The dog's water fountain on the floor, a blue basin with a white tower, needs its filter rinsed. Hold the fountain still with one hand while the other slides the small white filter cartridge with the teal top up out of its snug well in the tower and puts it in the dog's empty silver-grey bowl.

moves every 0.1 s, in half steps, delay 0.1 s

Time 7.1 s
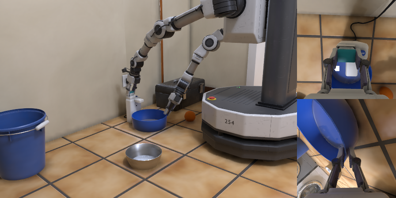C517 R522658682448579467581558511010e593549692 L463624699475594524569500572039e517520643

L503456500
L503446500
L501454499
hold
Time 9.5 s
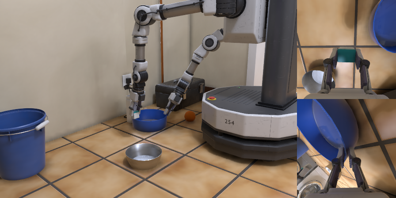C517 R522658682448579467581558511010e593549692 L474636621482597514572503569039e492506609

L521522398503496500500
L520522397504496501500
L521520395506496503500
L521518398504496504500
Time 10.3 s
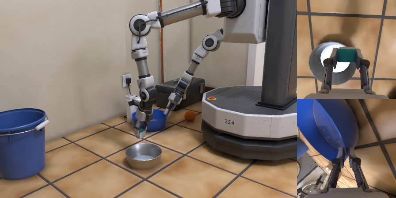C517 R522658682448579467581558511010e593549692 L483646577478595521569500573039e489517574

L517508424503500505500
L510504453
L505502480
L501498496
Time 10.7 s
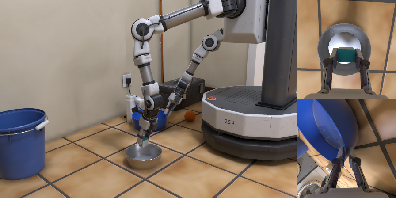C517 R522658682448579467581558511010e593549692 L486648563475594523569500573039e490521567

hold
hold
L500516500
L500542500500502500500
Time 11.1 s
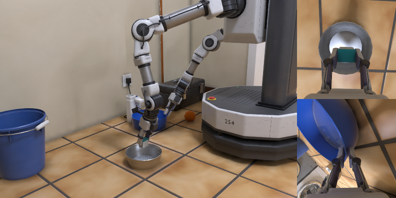C517 R522658682448579467581558511010e593549692 L486650562475594523569500573039e490522568

L500560500
L501566501
L501560501
L501546501
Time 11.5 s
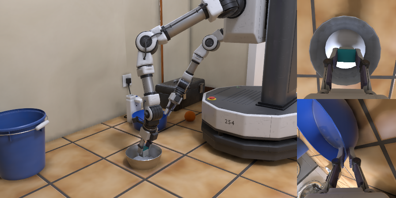C517 R522658682448579467581558511010e593549692 L486663562476594524569500572039e496538575

L501530501
L501518499
L500508500
hold
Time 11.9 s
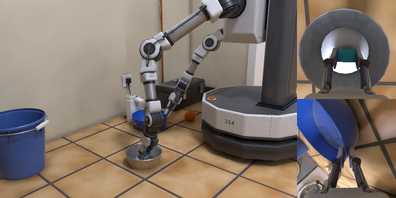C517 R522658682448579467581558511010e593549692 L486668562475594524569500572039e499543577

hold
R501500499500500503540 L500500500500500500537
R501500499500500503540
R500498500500500503540
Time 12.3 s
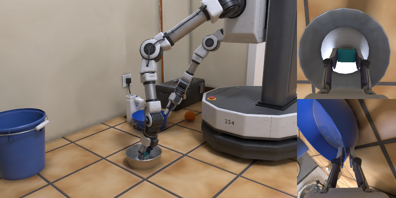C517 R522658681448578467581558510030e593550692 L486669562476594524569500572057e500544577

R500496500501500501525
R501496501500500500500
hold
R503494500 L500492500
